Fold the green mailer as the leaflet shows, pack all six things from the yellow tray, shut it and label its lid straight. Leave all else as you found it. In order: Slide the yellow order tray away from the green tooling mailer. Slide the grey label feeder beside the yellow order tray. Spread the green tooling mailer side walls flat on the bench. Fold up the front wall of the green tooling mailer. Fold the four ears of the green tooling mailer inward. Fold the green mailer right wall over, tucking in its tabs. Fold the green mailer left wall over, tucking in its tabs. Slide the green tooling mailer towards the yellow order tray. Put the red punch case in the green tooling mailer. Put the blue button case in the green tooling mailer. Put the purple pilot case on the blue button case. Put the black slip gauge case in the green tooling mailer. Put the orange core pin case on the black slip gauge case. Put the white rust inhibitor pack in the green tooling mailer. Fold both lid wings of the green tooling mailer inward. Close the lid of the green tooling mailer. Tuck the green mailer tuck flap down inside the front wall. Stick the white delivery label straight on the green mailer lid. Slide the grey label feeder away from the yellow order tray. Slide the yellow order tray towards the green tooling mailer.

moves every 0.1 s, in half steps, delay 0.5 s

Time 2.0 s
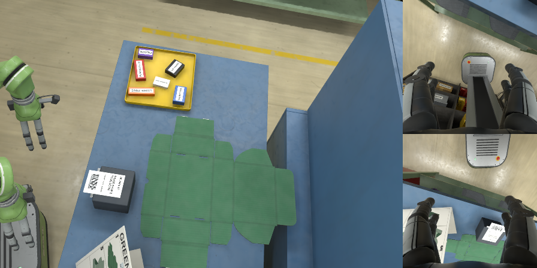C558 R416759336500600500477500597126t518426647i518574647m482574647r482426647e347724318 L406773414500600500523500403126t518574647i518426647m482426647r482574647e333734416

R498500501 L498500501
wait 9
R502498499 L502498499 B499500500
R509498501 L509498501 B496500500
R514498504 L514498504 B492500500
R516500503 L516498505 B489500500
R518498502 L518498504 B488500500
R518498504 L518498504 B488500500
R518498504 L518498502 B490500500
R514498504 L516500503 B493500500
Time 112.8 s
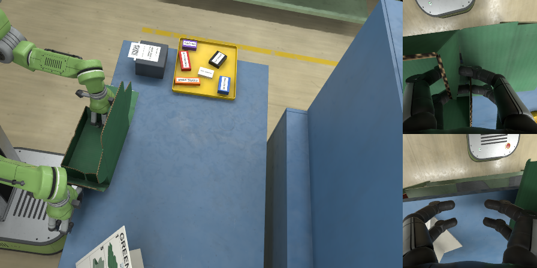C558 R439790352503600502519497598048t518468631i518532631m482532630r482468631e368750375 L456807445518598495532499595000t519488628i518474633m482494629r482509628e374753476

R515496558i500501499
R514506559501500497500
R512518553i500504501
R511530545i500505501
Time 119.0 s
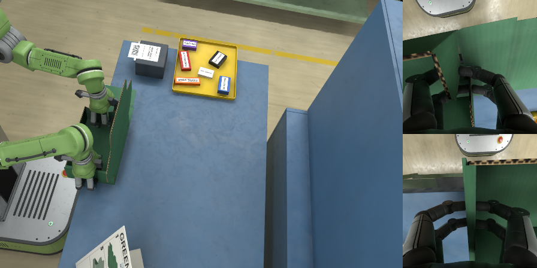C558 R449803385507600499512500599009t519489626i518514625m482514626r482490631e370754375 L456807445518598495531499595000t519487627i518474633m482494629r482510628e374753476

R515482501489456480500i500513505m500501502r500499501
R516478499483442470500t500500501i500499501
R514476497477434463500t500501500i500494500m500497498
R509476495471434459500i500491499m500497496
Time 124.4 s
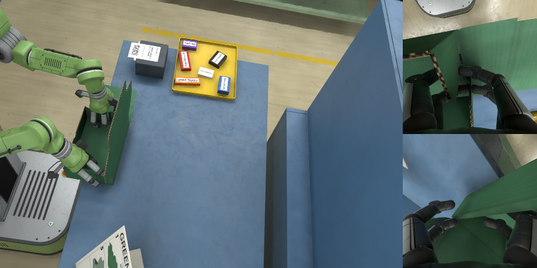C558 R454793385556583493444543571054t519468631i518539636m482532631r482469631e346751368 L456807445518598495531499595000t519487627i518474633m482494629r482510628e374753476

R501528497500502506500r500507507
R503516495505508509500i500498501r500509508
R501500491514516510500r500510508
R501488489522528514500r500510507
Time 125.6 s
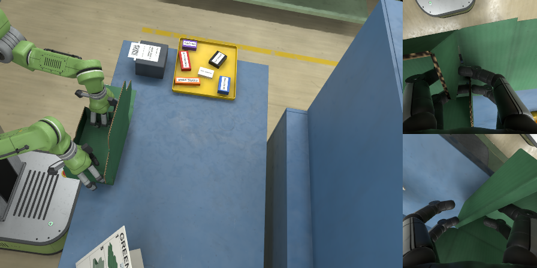C558 R454796384541591494461524589050t519468631i518535636m482532631r482472635e354753371 L456807445518598496531499595000t519487627i518474633m482494629r482510628e374753476

hold
hold
R500502500t500504500m500495500r500505500
R500506500
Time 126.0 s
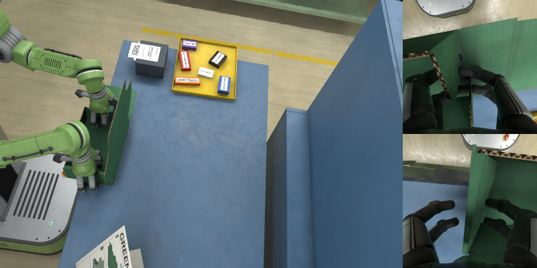C558 R450802385511599499506501600050t519468631i518534636m482532631r482470631e368754374 L456807445518598495531499595000t519487627i518474633m482494629r482510628e374753476

R500508500m500495500r500505500
R502506499t500506500m500501500r500505500
R502506499t500506500r500505500
R500506500r500505500
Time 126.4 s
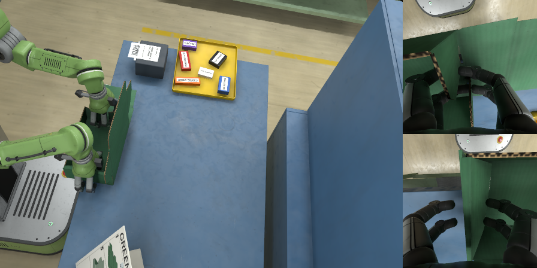C558 R449802385507600499512500599051t519468631i518535636m482532631r482469630e370754375 L456807445518598495531499595000t519487627i518474633m482494629r482510628e374753476

R500504500r500505500
Rr500505500
Rr500505500
Rt500496500r500505500
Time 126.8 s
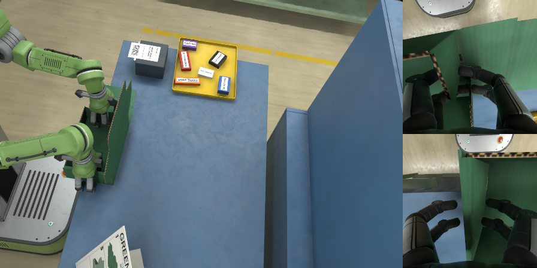C558 R449803385507600499512500599046t519473631i518535636m482528631r482474630e370754375 L456807445518598495531499595000t519487627i518474633m482494629r482510628e374753476

Rr500505500
Rr500505500
Rr500505500
Rr500505500
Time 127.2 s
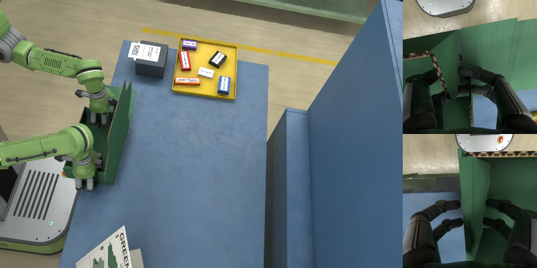C558 R449804385507600499512500599041t519478631i518535636m482531631r482480630e369754375 L456807445518598495531499595000t519487627i518474633m482494629r482510628e374753476

Rt500502499i500496499m500496499r500503498
Rt500509496i500483495m500485494r500512492
Rt500516492i500470487m500474487r500522483
Rt500519490i500465481m500470482r500527477
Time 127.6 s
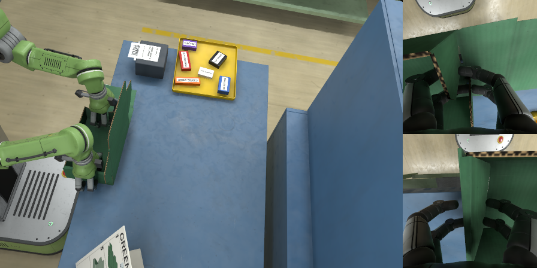C558 R449804385507600499512500599045t519474631i518535636m482531631r482486630e369754375 L456807445518598495531499595000t519487627i518474633m482494629r482510628e374753476

Rt500512494i500477488m500480489r500525480
Rt500510498i500484486m500481491r500529479
hold
R502500506
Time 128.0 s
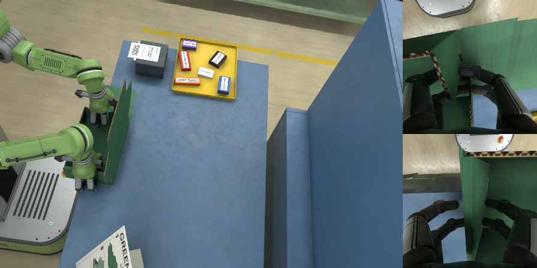C558 R449804385507600499512500599037t519477629i518530635m482527630r482489630e369754375 L456807445518598495531499595000t519487627i518474633m482494629r482510628e374753476

R502506506t500508496m500480487r500529475
R502514506i500483486
R502518506
R502522506i500484487m500480488r500529476
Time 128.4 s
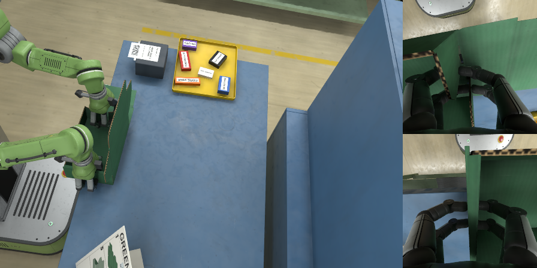C558 R449804384507600499513500599006t519491623i518513628m482514624r482492628e369754375 L456807444517598495532499595000t519487627i518474633m482494629r482510628e374753476

R502522506
R502522506
hold
hold
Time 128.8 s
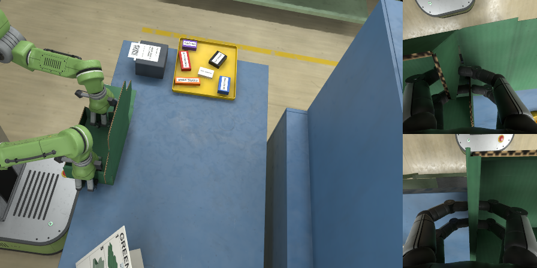C558 R449805384508600499512500599005t519492624i518514628m482514626r482493630e369754375 L456807444518598496532499595000t519487627i518474633m482494629r482510628e374753476

R502516506t500504498i500491494m500489495r500517490
R502510506t500500501i500499500m500499500r500501500
R502502506t500499500i500501500m500500501r500500501
R502496506t500498500i500502500m500501500r500499500
R501492504t500498500i500503500m500503500r500499500
Rt500498500i500503500m500503500r500499499
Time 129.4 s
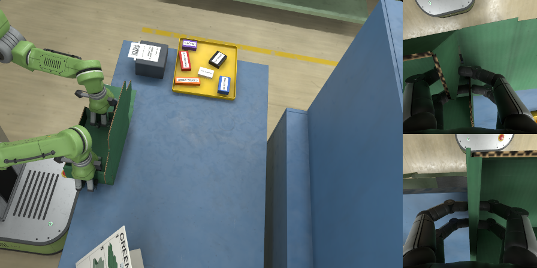C558 R449805384509600499512500599006t519492623i518514627m482514625r482493629e369754375 L456807444518598496532498595000t519487627i518474633m482494629r482510628e374753476

R501496502t500489503i500510501m500511502r500488499
Rt500479505i500518505m500520508r500476499
Rt500483505i500521507m500519510r500478500
R502500499499496498500i500518506m500509505r500488501
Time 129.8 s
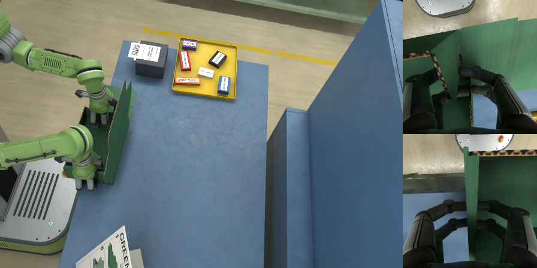C558 R449805384508600499512500599008t519491624i518515627m482514625r482491630e369754375 L456807445518598496531499595000t519487627i518474633m482494629r482510628e374753476

R508490499495478491500t499497501i500511503m500500499r500497501
R515478501489458480500i500499500m500497497r500501501
R518472498484444472500i500492497m500497497r500501500
R516472497480436465500i500489496m500498498
